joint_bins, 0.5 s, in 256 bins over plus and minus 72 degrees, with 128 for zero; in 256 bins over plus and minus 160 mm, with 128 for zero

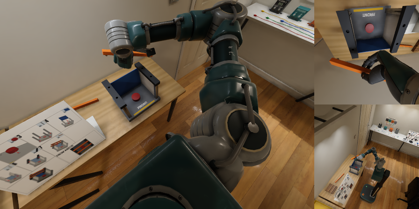R joints 97 54 -95 121 58 -84 -66, 556 -214 309, 78 -52 -34, -10 43 -90, 13, tips 15 30 124, 25 57 126, 6 59 125, -10 43 56, -22 42 51. Torso joints 739. Base. Head -37 62. Camera 104 -43 660, 37 -28 -89, -60 -80 0

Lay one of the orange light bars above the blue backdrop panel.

121 111 111 140 94 111 133 1 129 128 129 128 128 128 128 128 128 128 128 128 128 128 128 128 128 128 128 128 128
